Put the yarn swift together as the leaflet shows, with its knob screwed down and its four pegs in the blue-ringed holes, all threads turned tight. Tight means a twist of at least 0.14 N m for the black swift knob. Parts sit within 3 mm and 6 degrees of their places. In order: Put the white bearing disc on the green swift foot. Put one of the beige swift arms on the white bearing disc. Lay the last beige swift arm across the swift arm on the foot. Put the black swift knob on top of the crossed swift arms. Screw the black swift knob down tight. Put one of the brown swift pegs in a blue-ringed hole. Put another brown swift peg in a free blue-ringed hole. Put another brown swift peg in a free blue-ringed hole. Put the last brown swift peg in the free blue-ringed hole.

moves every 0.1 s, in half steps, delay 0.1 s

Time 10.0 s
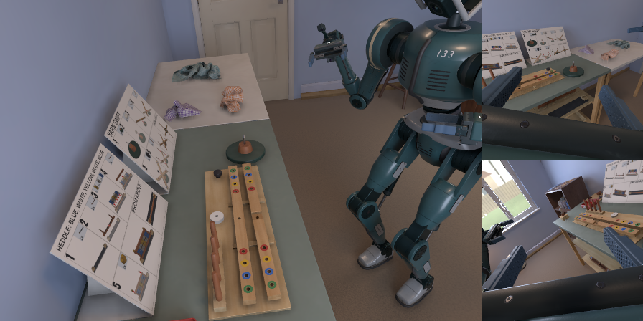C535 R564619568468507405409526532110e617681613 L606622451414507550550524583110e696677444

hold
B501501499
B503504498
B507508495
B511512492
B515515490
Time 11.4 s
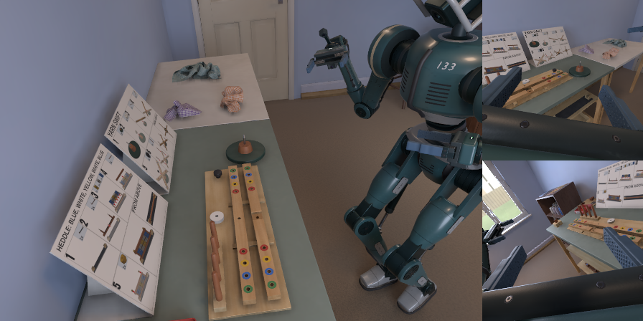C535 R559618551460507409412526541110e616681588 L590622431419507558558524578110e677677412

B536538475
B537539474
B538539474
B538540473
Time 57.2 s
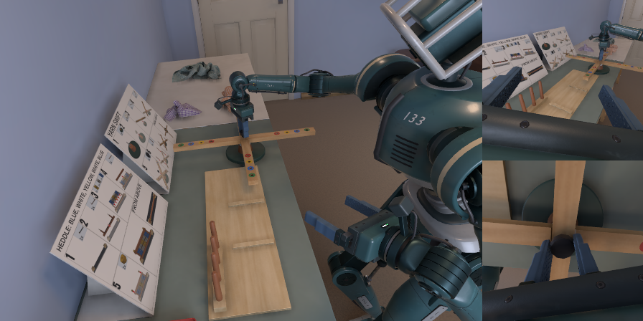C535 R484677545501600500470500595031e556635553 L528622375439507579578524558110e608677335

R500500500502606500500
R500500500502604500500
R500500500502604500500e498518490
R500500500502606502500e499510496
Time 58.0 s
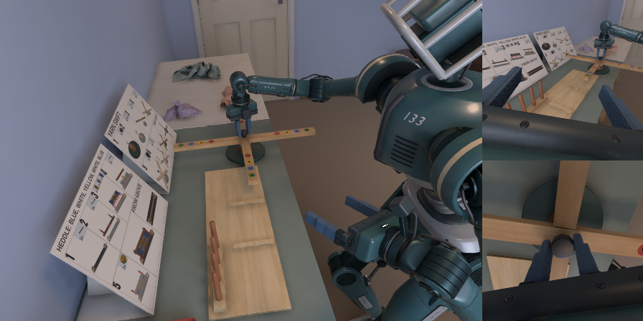C535 R484677545500600500593499536031e556639551 L528622375439507579578524558110e608677334

R500500500500606500500
R500500500500606500500
R500500500500606500500e500500500
R500500500500606500500
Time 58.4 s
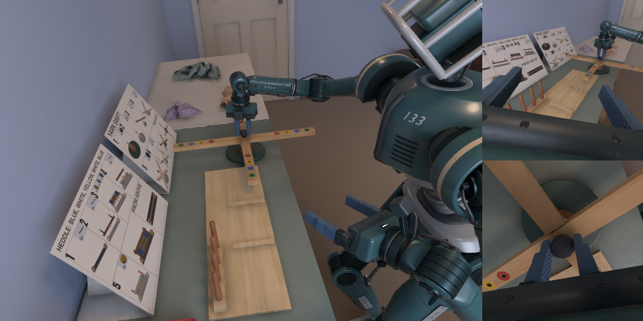C535 R483678545501600501592500461031e556639551 L528622375439507579578524558110e608677335

R500500500500606500500
R500500500500600500500
R500500500500564500500
R500500500500526500500
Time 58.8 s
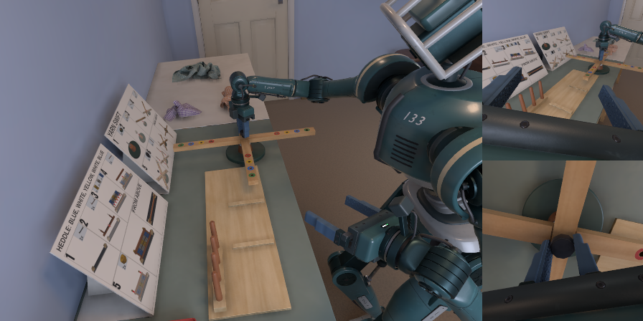C535 R483678545501600500544500410031e556640551 L528622375439507579578524558110e608677335

hold
hold
R500500500500498500515
R500500500500500500510
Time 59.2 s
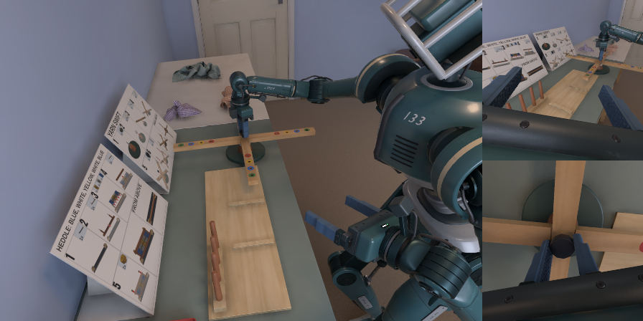C535 R483678545501600500540500408031e556640550 L528622375439507579578524558110e608677335

hold
hold
R500500500500492500500
R500500500500454500500
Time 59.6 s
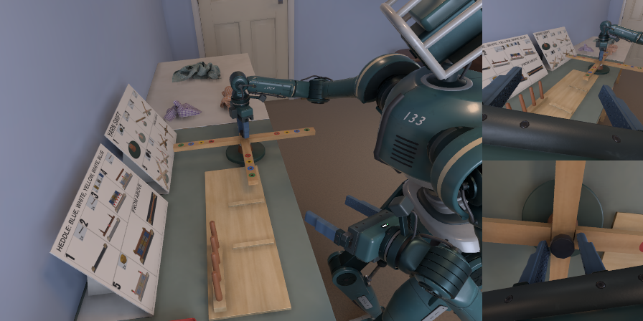C535 R483678545501600500540500408041e556640550 L528622375439507579578524558110e608677335

R500500500500412500500
R500500500500390500500
R500500500500386500500
R500500500500386500500
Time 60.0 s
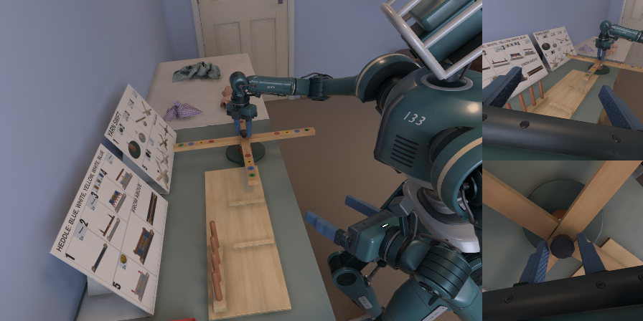C535 R483678545501600501586500449041e556638551 L528622375439507579578524558110e608677335

R500500500500386500500
R500500500500386498500
R500500500498386498500
R500500500498386500500
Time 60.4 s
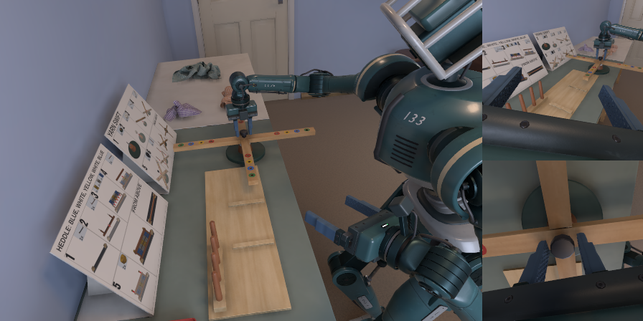C535 R483678545501600501596499528041e556635553 L528622375439507579578524558110e608677335

R500500500500386500500
R500500500500386500500
R500500500500384500500
R500500500498386500500
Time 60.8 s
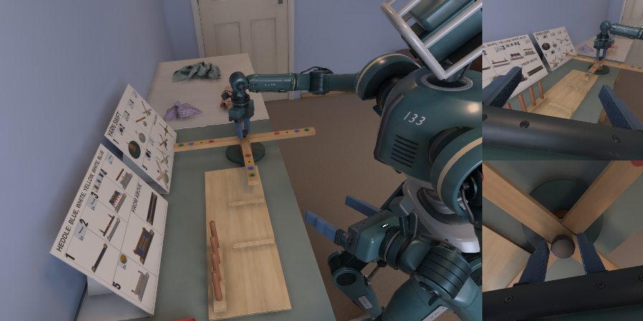C535 R483678545501600501545499589041e557633554 L528622375439507579578524558110e608677335

R500500500500386498500
R500500500500386498500
R500500500500386500500
R500500500498386500500
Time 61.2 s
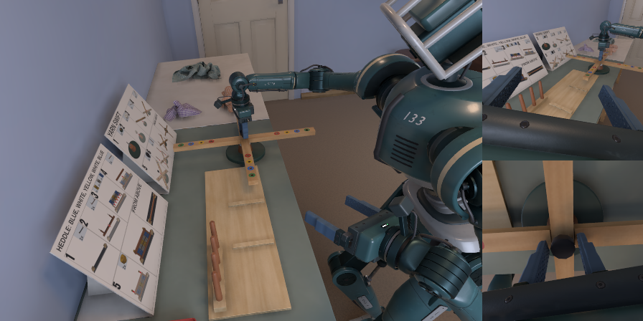C535 R483678545501600501465500594041e557631554 L528622375439507579578524558110e608677335

R500500500498386500500
R500500500500384498500
R500500500500384498500
R500500500500384500500
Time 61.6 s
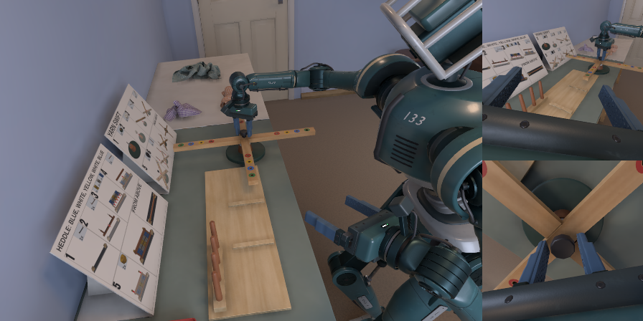C535 R483678545501600501407501538041e557630555 L528622375439507579578524558110e608677335

R502500500498386500500
R500500500498386500500
R500500500500386498500
R500500500500386498500
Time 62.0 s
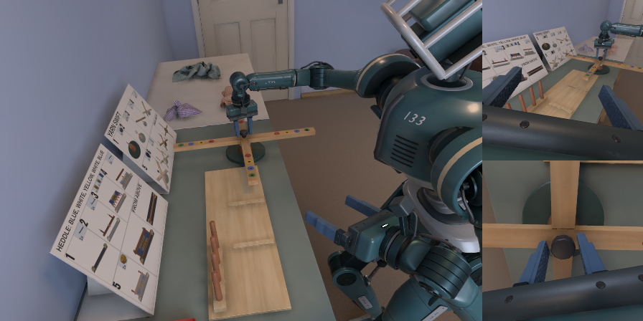C535 R483678545500600500409500458041e557628556 L528622375439507579578524558110e608677335

R500500500500386500500
R500500500500386500500
R500500500500394500500
R500500500500432498500
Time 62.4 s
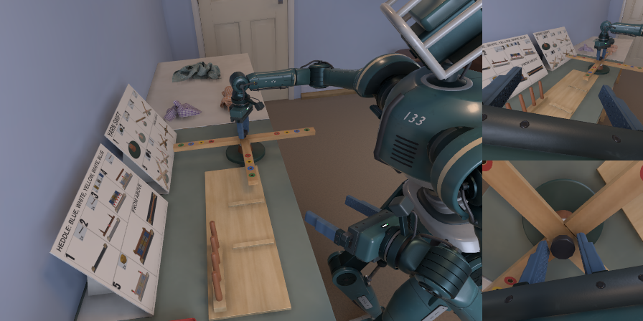C535 R484678545501600501468501405041e557627556 L528622375439507579578524558110e608677335

R500500500500472500500
hold
R500500500500500500500
R500500500500500500484
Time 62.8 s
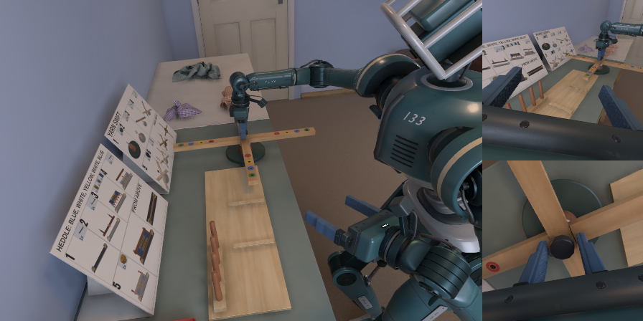C535 R484678545500600501489501401041e557627556 L528622375439507579578524558110e608677335

hold
hold
hold
R500500500500508500500
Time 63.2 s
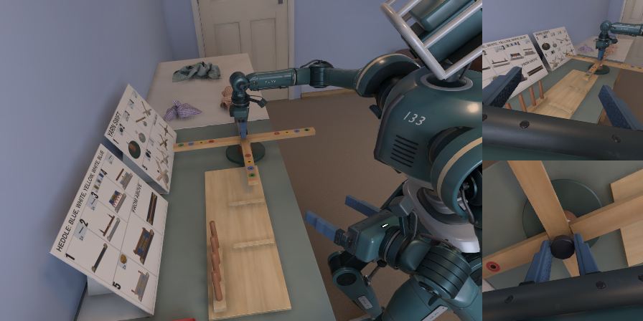C535 R484678545500600501489501401031e557627556 L528622375439507579578524558110e608677335

R500500500500546500492
R500500500500588500500
R500500500500610500500
R500500500500614500500
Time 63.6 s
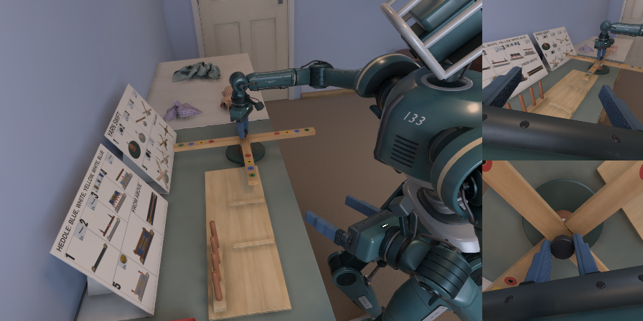C535 R484678545501600501450501413030e557627556 L528622375439507579578524558110e608677335

R500500500500614500500
R500500500500614502500
R500500500502614502500
R500500500502614500500
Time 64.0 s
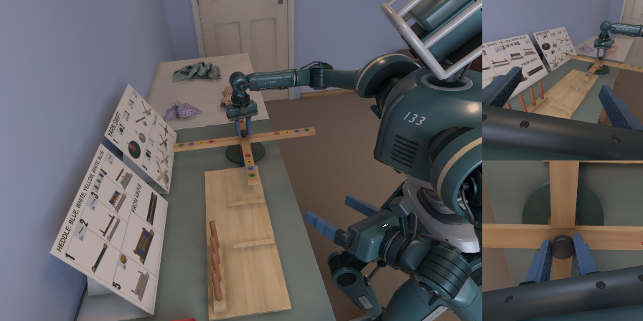C535 R483678545501600500403501477030e557628555 L528622375439507579578524558110e608677335

R500500500500614500500e499512496
R500500500500616502500
R500500500502616502500
R502500500502614500500
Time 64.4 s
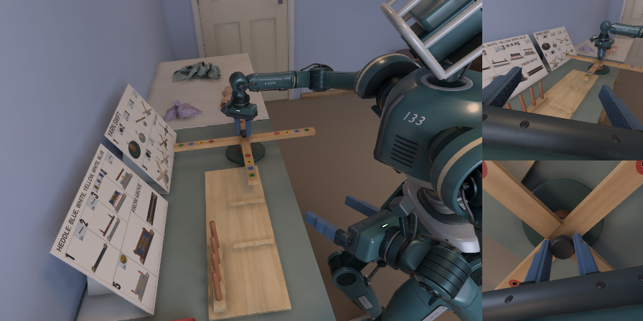C535 R483678545501600500417500556030e557630555 L528622375439507579578524558110e608677335

R502500500500614502500
R502500500500614502500
R502500500502614500500
R502500500502614500500
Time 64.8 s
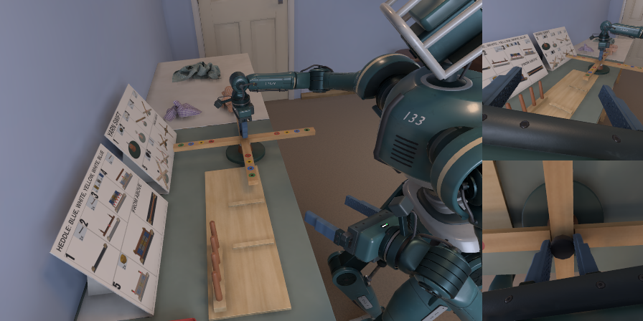C535 R483678545500600500485500599030e557631555 L528622375439507579578524558110e608677335

R502500500502614500500
R502500500502614500500
R502500500502614500500
R502500500502616500500
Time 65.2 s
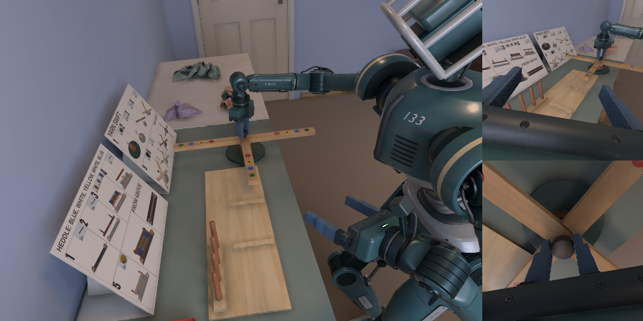C535 R483678545500600500562500578030e557633554 L528622375439507579578524558110e608677335

R502500500502616500500
R502500500502614498500e494516491
R502500500500614498500
R502500500500614500500
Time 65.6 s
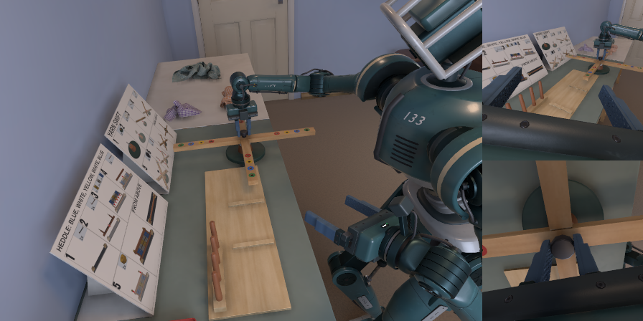C535 R483678545500600500600500508030e557635553 L528622375439507579578524558110e608677335

R500500498500614500500
R500500498500616500500
R500500500500616500500
R500500500500606500500
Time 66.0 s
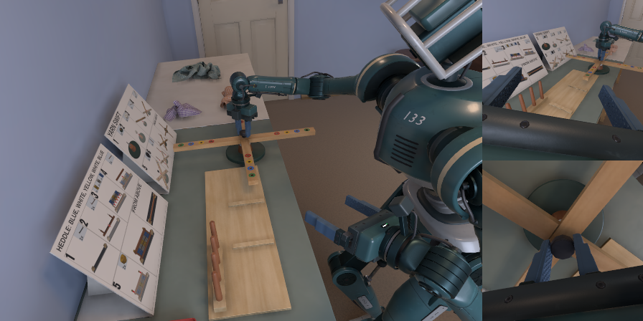C535 R484678545500600501573500432030e557638552 L528622375439507579578524558110e608677335

R500500500500568500500
R500500500500528500500
hold
hold
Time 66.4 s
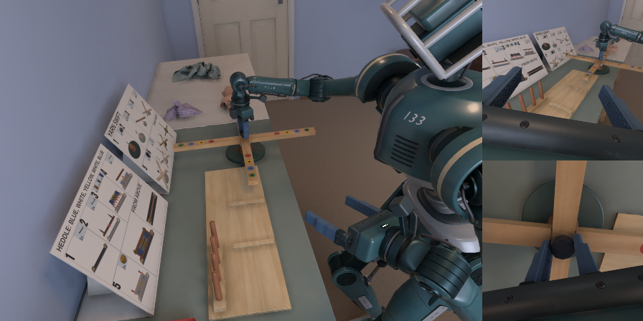C535 R484678545501600501540500408030e556639551 L528622375439507579578524558110e608677335

R500500500500498500514
R500500500500498500510
R500500500500500500500
hold
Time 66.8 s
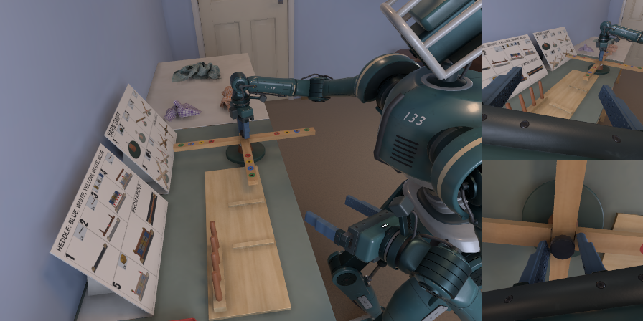C535 R484678545501600500540500409040e556639551 L528622375439507579578524558110e608677335

R500500500500492500500
R500500500500454500500
R500500500500412500500
R500500500500390500500
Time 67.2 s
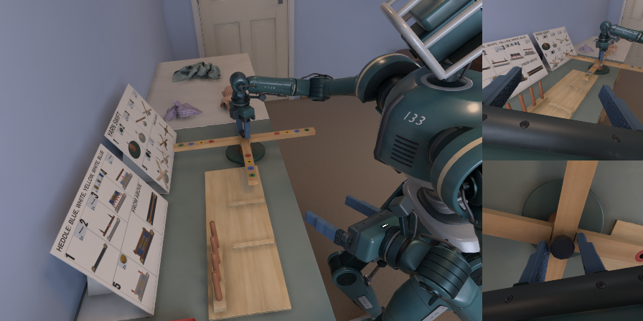C535 R484678545501600501559500419040e556639551 L528622375439507579578524558110e608677335

R500500500500388498500
R500500500500386498500
R500500500500386500500
R500500500498386500500
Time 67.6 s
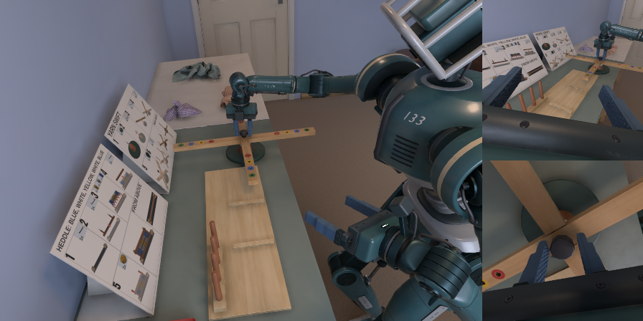C535 R484678545501600501597499477040e556636553 L528622375439507579578524558110e608677335

R500500500498384500500
R500500500500384498500
R500498500500386500500
R500500500500386500500e500498502
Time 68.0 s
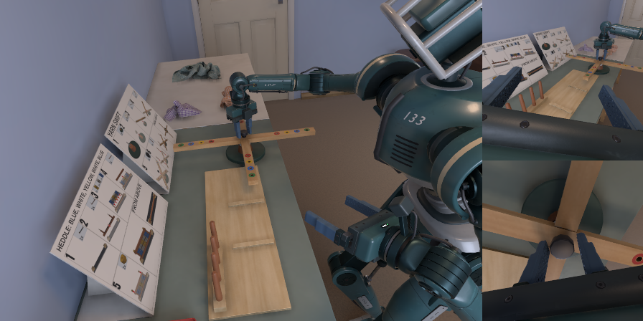C535 R484678545501600501577499564040e557633554 L528622375439507579578524558110e608677335

R500500500500386500500
R500500498500384498500
R500500500498386498500
R500500500498386500500
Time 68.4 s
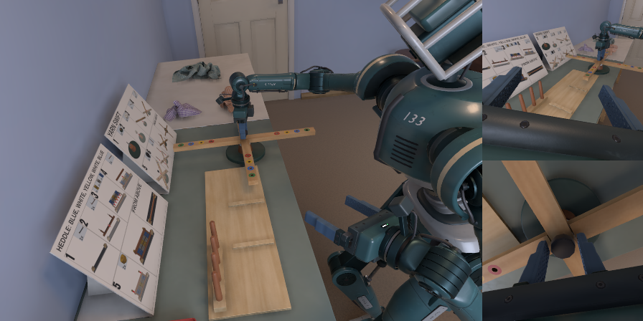C535 R484678545501600501505499600040e557632554 L528622375439507579578524558110e608677334

R500500500498386500500
R500500500500386500500
R500500500500386500500
R500500500500386500500
